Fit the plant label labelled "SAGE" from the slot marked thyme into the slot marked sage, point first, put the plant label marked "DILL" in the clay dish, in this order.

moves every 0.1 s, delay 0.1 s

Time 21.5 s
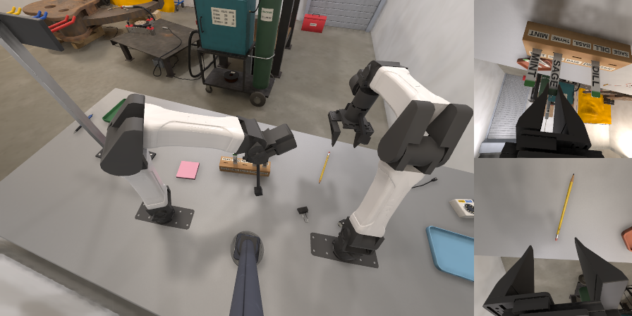C555 R596631353499600498402499520075 L513632346508571570401496515015

L498467487498501498500
L484478483498500499500
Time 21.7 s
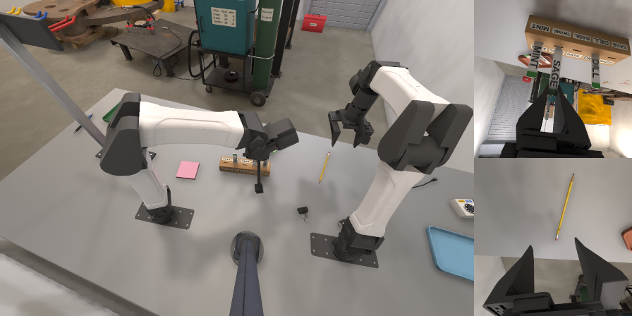C555 R596631353499600498402499520075 L513628346508571570401496515015

L469490482499500501500
L458497489499500500500
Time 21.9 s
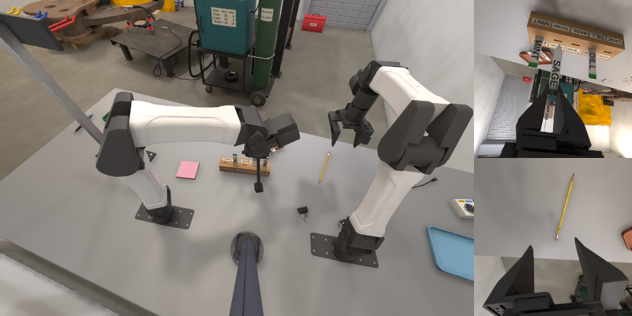C555 R596631353499600498402499520075 L512624344508572569401497515015

L451500498
L450502503499500499500
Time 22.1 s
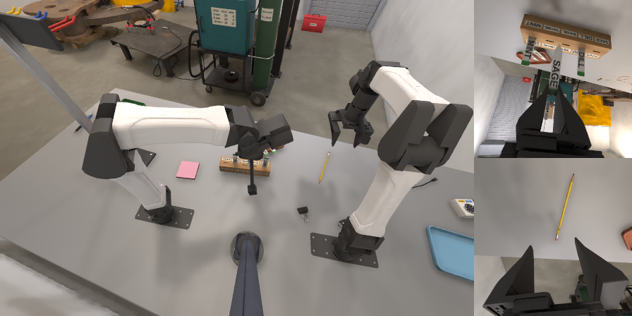C555 R596631353499600499402499520075 L506623342508572569401497515015

L451502508
L461505512
